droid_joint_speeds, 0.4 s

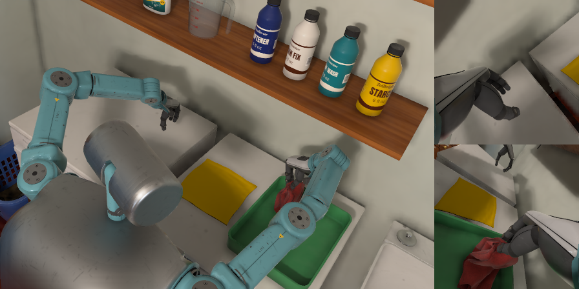R joints 98 14 -76 23 109 -75 -61, 681 -168 989, 0 0 -100, 39 92 0, 2, tips 14 33 125, 21 50 125, 1 51 126. L joints 119 47 -121 85 74 -50 56, 641 317 976, 1 0 -100, -99 -14 0, 46, tips 15 -17 125, 21 -77 125, 4 -78 125. Torso joints 271. Base. Camera -306 -416 1982, 65 36 -67, 58 -80 14

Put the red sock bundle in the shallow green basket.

[-0.09, 0.26, 0.07, 0.35, 0.04, 0.10, 0.07, 1.00, 0.000, 0.000, 0.000, 0.000, 0.000, 0.000, 0.000, 0.000, 0.000, 0.00, 0.00, 0.00, 0.01, 0.00, -0.01, 0.01, 0.52, 0.000, 0.000, 0.000, 0.000, 0.000, 0.000, 0.000, 0.000, 0.000, 0.000, 0.000, 0.000, 0.000]
